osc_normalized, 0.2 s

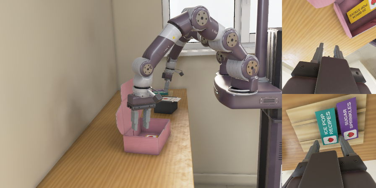R 428 -566 51, 21 -1 -98, 0 -100 1, 69. L 475 434 162, 10 -2 -99, -81 -58 -8, 37. Base. Camera 317 1452 554, 14 -96 -25, -99 -13 -6

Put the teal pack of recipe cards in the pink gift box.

[0.005, -0.003, -0.038, 0.000, 0.000, 0.000, -0.47, 0.000, 0.000, 0.000, 0.000, 0.000, 0.000, 0.21, 0.000, 0.000, 0.000]
